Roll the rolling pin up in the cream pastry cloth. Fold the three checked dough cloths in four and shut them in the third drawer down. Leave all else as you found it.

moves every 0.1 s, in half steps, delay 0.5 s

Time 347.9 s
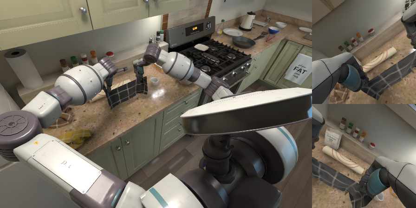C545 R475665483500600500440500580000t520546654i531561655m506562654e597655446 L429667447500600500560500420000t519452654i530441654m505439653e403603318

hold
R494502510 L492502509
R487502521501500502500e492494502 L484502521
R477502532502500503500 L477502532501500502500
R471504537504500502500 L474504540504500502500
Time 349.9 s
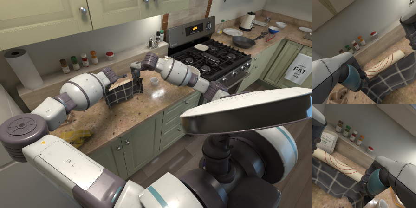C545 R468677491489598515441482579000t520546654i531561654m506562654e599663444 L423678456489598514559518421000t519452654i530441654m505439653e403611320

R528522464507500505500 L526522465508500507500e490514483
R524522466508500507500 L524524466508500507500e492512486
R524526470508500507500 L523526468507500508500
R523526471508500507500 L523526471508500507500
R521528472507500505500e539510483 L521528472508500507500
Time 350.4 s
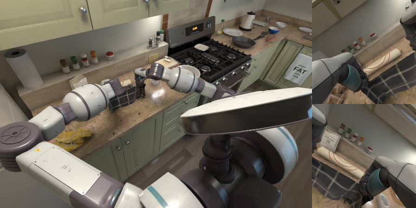C545 R475681482484596522443472577000t520546654i531561654m506562654e612668441 L430683447484596522558527423000t519452654i530441654m505439653e400615314

R520532470507500505500e537512484 L519534473507500505500
R519530473508500507500 L519530473508500507500
R521536472508500507500 L521538472506500506500
R520530475508500507500 L520530475508500507500
R520532475507500505500 L520532475508500507500e498522497
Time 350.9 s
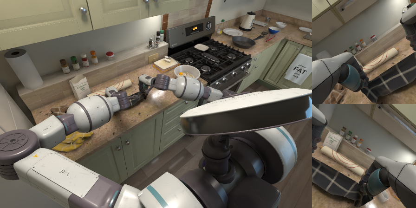C545 R481688474478593529444463575000t520546654i531561654m506562654e622673437 L436689439478593529556537425000t519452654i530441654m505439653e398620311

R519534473507498505500 L519536473508500507500
R519532473508500507500 L519532473508498507500
R519534473508500507500 L519534473506500506500
R519532473507500505500 L519534473506500506500e503528501
R520532475507500505500 L517534474507500505500e504526502
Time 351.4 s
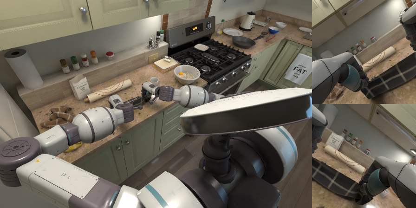C545 R486695468473589536447455572000t520546654i531561654m506562654e629676433 L441696433474590536553544428000t519452654i530441654m505439654e397626310

R518530476507500505500 L519530478507500505500
R516528479507500505500 L516530479506500506500
R512520484e515506487 L512520484505500504500
R507516489504500502500e511502491 L507516489504500502500
R503508494 L504508495
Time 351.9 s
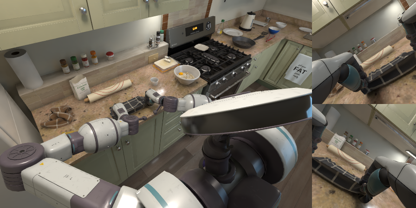C545 R491703461468585543449447568000t520546654i531561654m506562654e638682426 L446705426469585543551553432000t519452654i530442654m505439654e398634309

hold
L500500500
R501500502
hold
hold
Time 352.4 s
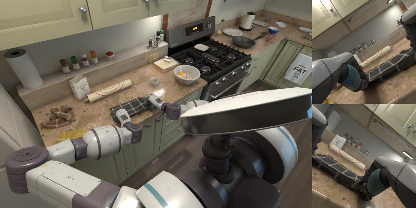C545 R494709457466582546451442565000t520546654i531561654m506562654e642684422 L449710422466582546549557434000t519452654i530442654m505439654e398639309

R500492500497500499500 L500492500497498499500
R498482501495500496500 L498482501495498496500
R499470503492500493500 L499470503493500495500
R498466501489500493500 L498464501489500493500e494464494
R499458503488500491500 L498458501488500491500e493452495
R499454503487500489500 L497454502485500490500
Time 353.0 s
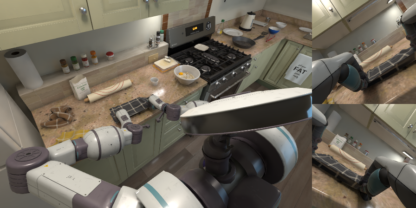C545 R494708457466582546451443566000t520546654i531561654m506562654e642684423 L449710422466582546549557434000t519452654i530442654m505439654e398639309

R499450503487500489500 L498452501485500490500
R497448502485500490500e476464527 L499448503485500490500
R497450502484500488500 L498450501484500488500
R499450503484500488500 L497450502484500488500e498454492
R499452503484500488500 L499452503484500488500e500454496
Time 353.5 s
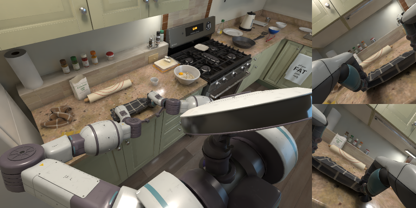C545 R493701457470587540448450569000t520546654i531561654m506562654e640680426 L449702422470587540552550431000t519452653i530442654m505439654e397632309

R499452503484500488500 L499452503484500488500e500456496
R498450504483500487500 L499450503484500488500e499458494
R497452502483500487500 L498452501483500487500e502460496
R498452501484500488500 L498452501484500488500
R500460500487500489500 L498460501487500489500
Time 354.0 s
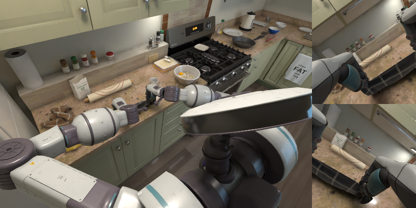C545 R493689457479594528444465575000t520546654i531561654m506562654e634672433 L449690422479594527556534425000t519452653i530442653m505439654e396622306

R500470500489500493500 L500470500489500493500
R499476503493500495500 L498478501493500495500
L498486501
R500498500499500498500 L500496500499500498500
hold
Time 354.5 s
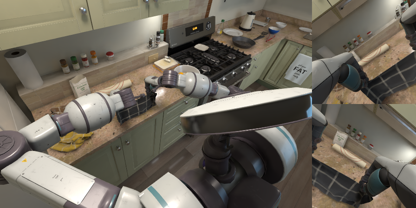C545 R494676457490599513441484579000t520546654i531561654m506562654e624664439 L449677422490599513559516421000t519452653i530442653m505439654e397610306

hold
hold
R498504504497500499500 L498506504497500499500
R495512507495500496500 L495512507496500498500
R491520512494500494500 L491520512494500497500e502502508
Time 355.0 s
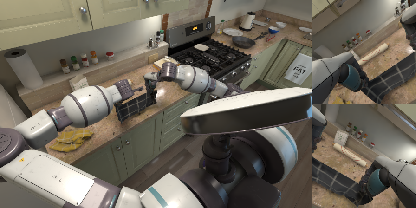C545 R494672457493599509440489579000t520546654i531561654m506562654e622662441 L449673422494599508560510420000t519452653i530442653m505439654e397608306

R487524517493500495500 L487524517492500493500e504502511
R485526522490500494500 L484526521491500492500
R484526525489500493500 L482526522491500492500
R483522526492500493500 L480522525492500493500
R479518528493500495500 L479518528493500495500
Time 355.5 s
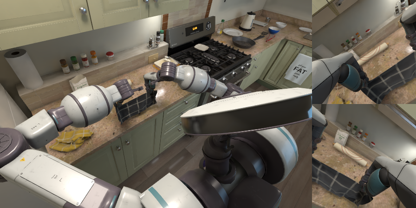C545 R493674458495600507440492580000t520546654i531561654m506562654e620663441 L448675423495600506560508420000t519452653i530442653m505439654e397609307

R479516528493500495500 L478516531493500495500
R478514531492500493500 L478514531493500495500
R477514532493500492500 L477512532493500495500e507504521
R475512533494500494500e465492508 L475512533494500494500e509502520
R476512534493500495500 L475512533494500494500e509502520
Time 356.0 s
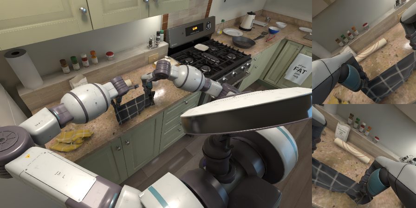C545 R489680463501600498440502580000t520546654i531561654m506562654e614664442 L444681428501600498560497420000t519452653i530442653m505439654e399612311

R476508534493502495500 L475510533493500495500
R478516531493500495500 L478518531492500493500
R478520531493500495500 L477518529492500493500
R478520531493500495500 L477518529493500495500
R479520528493500495500 L479520528493500495500
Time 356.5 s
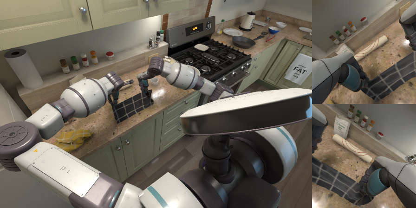C545 R483684471507599491440511579000t520546654i531561654m506562654e604663443 L438685436507599491560489421000t519451653i530443653m505438654e401613317

R481522527493500492500 L478524526492500493500
R481524527493500492500 L479524528492500493500
R481524527492500493500 L481526527493500495500
R481526527493500495500 L481528527493500495500t507465484e518514531
R481526527493500495500 L480526525492500493500e518512529
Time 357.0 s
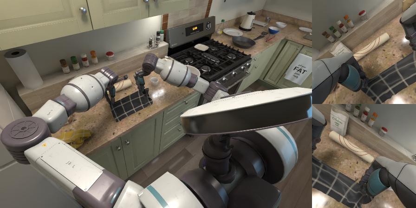C545 R477688479512598483441521578000t520546654i531561654m506562654e594663444 L433689444512598483559479422000t519451653i530443653m505438654e404617324

R482526524492500493500 L480524525492500493500e519514530
R483524526492500493500 L482524524493500495500
R482528524494500494500 L482528524493500495500
R481526527495500496500 L480526525493500495500
R480526525495500496500 L482526524495500496500
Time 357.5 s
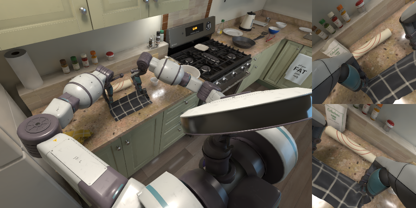C545 R473694485518595476443530576000t520547654i531561654m506562654e584662444 L428696450518595475557469424000t519451653i530443653m505438654e409621332

R484528525493500495500 L482528524495500496500
R483526523493500495500 L483530523493500495500
R483526523495500496500 L482526522494500497500
R486522520497500495500 L486524520494500497500
R490518515498500497500 L488518516
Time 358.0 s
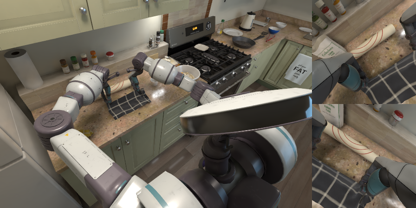C545 R468700491523592469444538574000t520547653i531561654m506562654e574661443 L423702456523592469555461426000t519451653i530443653m505438654e414625340

R493512511499500498500 L493512511497500499500
R497508506499500498500 L496506505
hold
hold
hold
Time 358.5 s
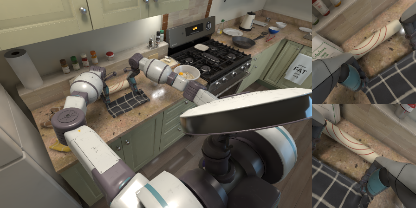C545 R464708497528589463447546571000t520547653i531561654m506562654e561659440 L419709462528588463553453429000t519451653i530443653m505438654e423632350

R498504504 L496504505499500498500
R493508508497500499500 L492508509496500498500
R491510512496500498500 L491512512496500498500
R492510514495500496500 L493510511496500498500
R495506507 L494506506
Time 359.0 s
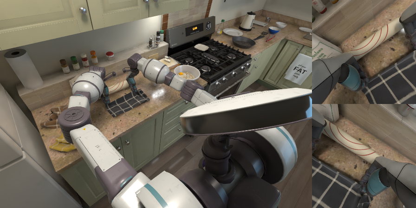C545 R463709498528588463447547571000t520547653i531561654m506562654e559658440 L418710463528588462553453429000t519451653i530443653m505438654e425633351

hold
hold
hold
hold
hold
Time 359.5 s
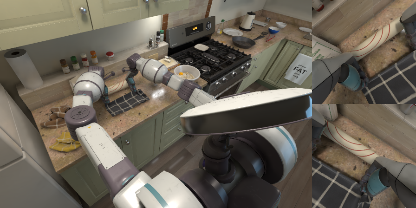C545 R461711500530587460448550569000t520547653i531561654m506562654e552656438 L417712465530586460552450431000t519451653i530443653m505438654e430635356

R499502503 L498502501
hold
hold
hold
R504500502t505533486i497480491m501493496 Lt506469486i498515492m502508495
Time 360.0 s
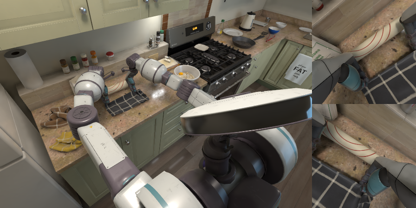C545 R461711500530587460448550569000t520547653i531561654m506562654e553656438 L417712465530587460552450431000t519451653i530443653m505438654e430635356

R503498505t503514494i498497497m500505499 L497498499t504488494i500499499m501495499
R504496507t502492499i499516501m500514500 L496496500t503510500i501481502m501486500
R504494507t501484500i499521501m500520501 L494494501t502520501i500478502m500480501
R504494507501500502500t502480501i499522500m500518501 L494494501t502523502i499476501m500481501
R504492507t500487501i500513499 L497492502501500502500t500513501i498486500m500488501
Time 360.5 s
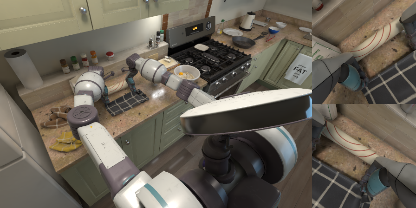C545 R461711500530587460448550569000t520547653i531561654m506562654e552656438 L416712465530587460552450431000t519451653i530443653m505438654e430635357

R504490507501500502500t500496500i500505499e506490503 L497488502i499494499m500494500
R501488506503500501500i500500499e505488504 L496488500503500501500t500499500m500499500
R499488507t500501500i500499500 L496488500503500501500
R500490504501500502500 L496490500m500501500
R500488504501500502500 L495488503501500502500
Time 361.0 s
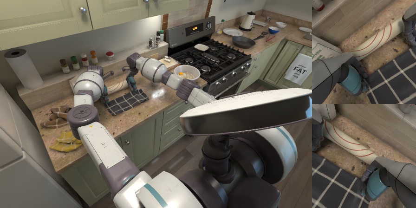C545 R462710502530587460448549570026t521535653i530581655m506581654e553655439 L415711465530587460552450431025t522466653i531421655m506419654e431635357

R500486504 L497488502
R499490503501500502500 L498490501501500502500
R498492501 L498492501
hold
hold
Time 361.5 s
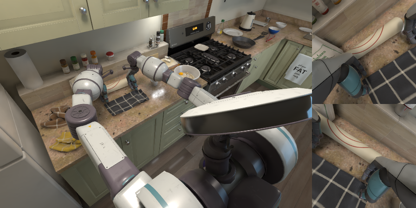C545 R463707503529588462447548570034t521531653i530585654m506585654e554653439 L414708466529588461553452430034t521469654i530415654m506414654e429633356

hold
R504488502503500501500 L499488498503500501500e488486491
R507476505506500503500 L495476496506500503500e477476479
R515460506508500507500 L492460491508500507500
R520452507509500508500 L493452488511500507500
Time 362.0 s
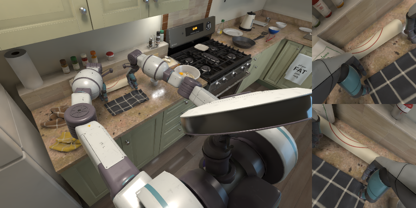C545 R463705504528588462447547571034t521531653i530585654m506585654e554652440 L414706466528588462553453430034t521469654i530415654m506415654e429632356

R524450510511500507500 L489448485511500507500
R526448513512500509500 L488446486514502508500
R527452510513496511500 L490450483515504510500
R532456507513494511500 L493456479515506510500
R538460499512492514500 L498456471514508508500e458470441
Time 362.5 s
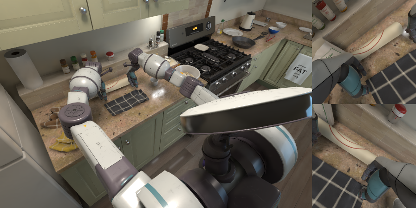C545 R464699506525591467445542573034t521531653i530585654m506585654e561652442 L412701465525591466555458428034t521469654i530415654m506415654e423626350

R544462493512490514500e584506510 L503460464514510508500e456470435
R552466487511490512500 L509460456517510509500e454472427
R555462480511492512500 L514462451517510509500
R560470473511492512500 L517468444516508507500
R563474469511490512500 L519472441514508508500
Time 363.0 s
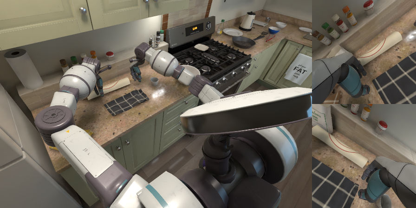C545 R470688508518596477441529575034t521531653i530585654m506585654e573652445 L410689462517596476555471422034t521469654i530415654m506415654e414620339

R563478469511490512500 L522474442514508508500
R560486468510492510500 L522480446513508507500e473490432
R550490474507494508500 L518488455509506504500e481490446
R536494482503496505500 L512494468505504502500
R517498493501498502500 L505498484
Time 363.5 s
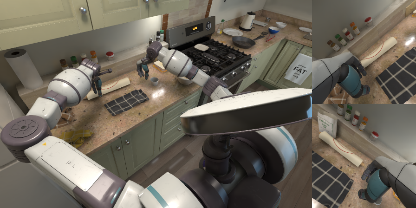C545 R485678504507599492432511572034t521531653i530585654m506585654e602656446 L412679450506599491550489414034t521469654i530415654m506415654e401613316

R503504498 L500502496500502500500
R498502501
hold
hold
hold
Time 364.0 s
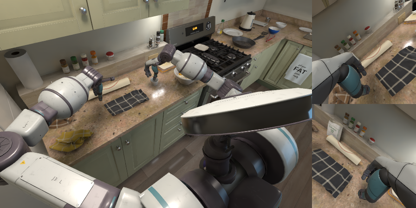C545 R497674498500600501427499569034t521531653i530585654m506585654e619658443 L417674438500600500545500411034t521469654i530415654m506415654e396612304

hold
hold
Re497508499
R498500501e485530494
Re475550489
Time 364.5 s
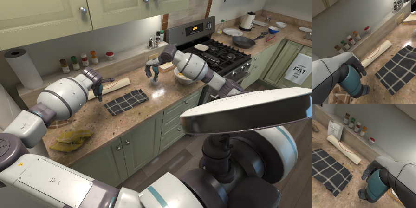C545 R497675498500600500427500568034t521531653i530585654m506585654e619658443 L417675438500600500545500411034t521469654i530415654m506415654e396612304

Re469556485
R500500500500500500500e465558483
Re461558483 L500502500
Re458556482
Re452554481
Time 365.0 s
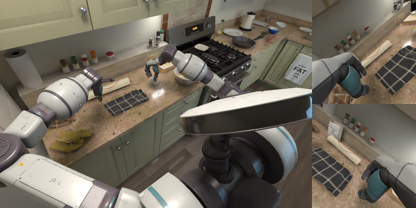C545 R497675498500600500427500568034t521531653i530585654m506585654e616663442 L417674438500600500545500411034t521469654i530415654m506415654e396612304

Re450550480
Re446548478
Re443548477
R499500498502500499500t500498500i500502500m500502500e448542477
R511502491504500500500t500495500i500506500m500506500e490528483
